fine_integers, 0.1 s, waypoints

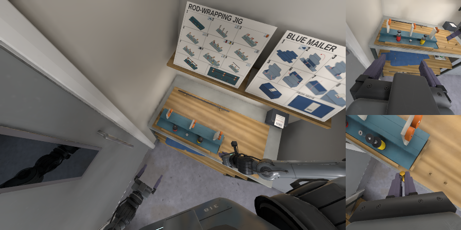R 165 -328 140, 32 5 -95, -6 -100 -7, 13. L 201 104 201, 60 -68 -42, -75 -66 0, 94. Base. Camera 213 -17 958, 34 -11 -93, -31 -95 0
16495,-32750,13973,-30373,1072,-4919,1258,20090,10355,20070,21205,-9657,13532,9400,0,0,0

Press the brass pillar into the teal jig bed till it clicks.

23150,-26363,13794,-29641,604,-8584,0,20077,10376,20072,21211,-9637,13437,9400,19,17,11
